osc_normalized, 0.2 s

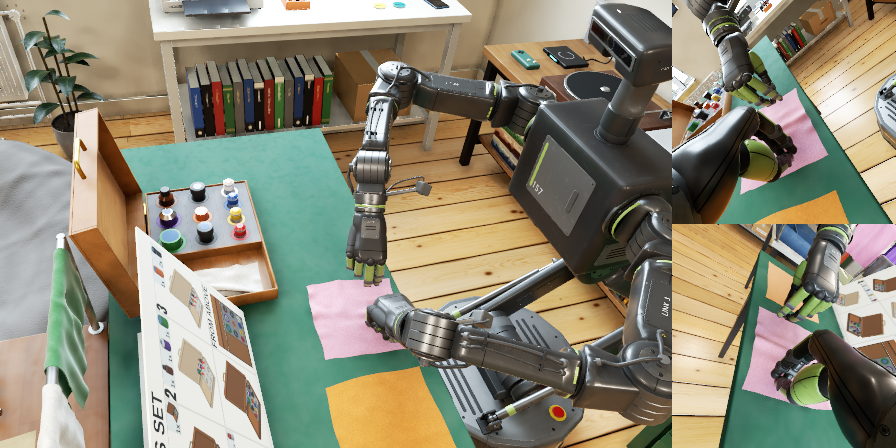R 497 28 808, -1 8 -100, 34 94 7, 0, tips 15 43 123, 24 50 125, 5 50 125, -10 41 60, -22 40 55. L 509 166 810, 0 -10 -99, 1 99 -10, 0, tips 15 -43 122, 24 -51 125, 5 -50 125, -10 -42 60, -22 -41 54. Base. Camera 840 666 1635, -27 -67 -69, -95 30 8

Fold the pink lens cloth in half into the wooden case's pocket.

[0.000, -0.001, -0.050, 0.000, 0.000, 0.000, 1.00, 0.000, 0.000, 0.000, 0.000, 0.000, 0.000, 0.000, 0.000, 0.000, 0.000, 0.000, 0.000, 0.000, 0.000, 0.000, 0.001, 0.000, -0.049, 0.000, 0.000, 0.000, 1.00, 0.000, 0.000, 0.000, 0.000, 0.000, 0.000, 0.000, 0.000, 0.000, 0.000, 0.000, 0.000, 0.000, 0.000, 0.000, 0.000, 0.000, 0.000]
